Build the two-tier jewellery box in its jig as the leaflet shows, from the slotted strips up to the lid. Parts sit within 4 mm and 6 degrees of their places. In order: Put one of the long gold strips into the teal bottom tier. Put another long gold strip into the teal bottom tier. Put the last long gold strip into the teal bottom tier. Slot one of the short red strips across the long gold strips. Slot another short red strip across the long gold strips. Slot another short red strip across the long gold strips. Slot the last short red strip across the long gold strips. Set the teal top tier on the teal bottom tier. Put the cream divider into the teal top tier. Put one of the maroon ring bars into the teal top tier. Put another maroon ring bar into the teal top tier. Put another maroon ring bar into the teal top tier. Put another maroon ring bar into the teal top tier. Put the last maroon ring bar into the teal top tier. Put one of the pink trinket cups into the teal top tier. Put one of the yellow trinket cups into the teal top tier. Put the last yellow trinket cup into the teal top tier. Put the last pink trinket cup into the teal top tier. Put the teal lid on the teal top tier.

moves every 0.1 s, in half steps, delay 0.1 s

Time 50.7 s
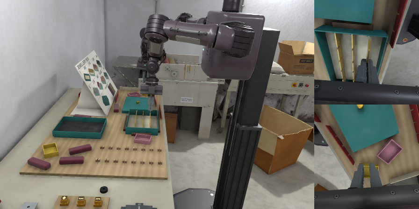C523 R483622624500600500404500527012e541530663 L493633544500596474600500502002e498527500

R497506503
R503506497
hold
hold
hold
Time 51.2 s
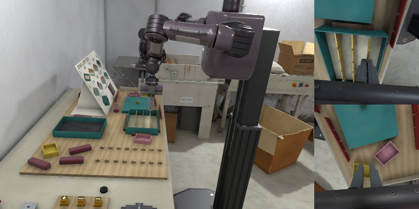C523 R482623625501600500402501518012e540530663 L493633544500596474600500502002e498527500

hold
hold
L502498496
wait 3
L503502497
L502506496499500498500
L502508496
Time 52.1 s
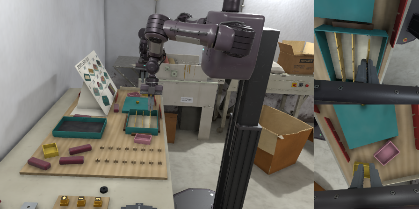C523 R482623625500600500402500518012e540530663 L493633544500596474600500502002e498527500

L502508496
L502508496503500500500
L502508496
L503506497
L502504499
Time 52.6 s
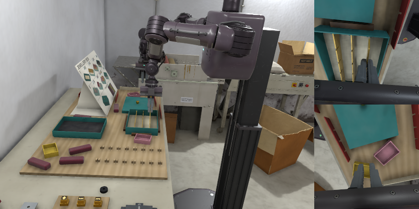C523 R482623626500600500402500518012e540530663 L493636544501596473600499502002e498529500

hold
L503500497
hold
hold
L502500496501500502500
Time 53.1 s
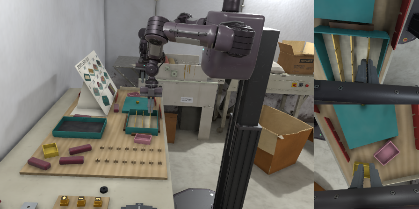C523 R482623626500600500402500518012e540530663 L493636544501596473600499502002e498529501

L502502496
L503504497
L503508497
L502510499
L502510499
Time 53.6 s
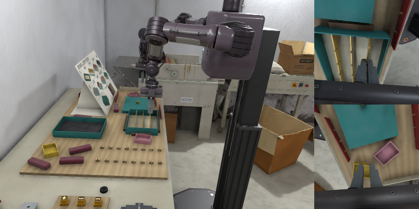C523 R482623626500600500402500518012e540530663 L494637543500596473600500502002e498530501

L502510499
L502512499
L504512499
L504512499
L502510499
